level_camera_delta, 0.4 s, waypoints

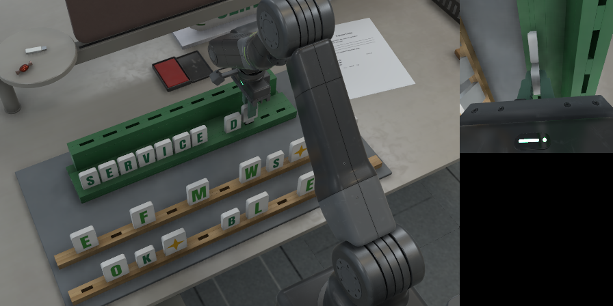R 49 1139 1041, 0 100 0, -47 0 88, 11. Base. Camera 1223, 0 78 62, 100 0 0

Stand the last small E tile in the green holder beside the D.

R500511500500500500489 B500500500
